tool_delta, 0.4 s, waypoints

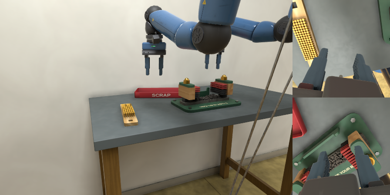R 346 86 963, -2 100 2, 99 2 -16, 45. L 31 86 776, -3 100 1, 99 3 -16, 46. Base. Camera 1083, -1 25 97, 100 3 0

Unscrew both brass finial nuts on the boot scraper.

R450550504500502557500 L584642503499503556500 B500500500
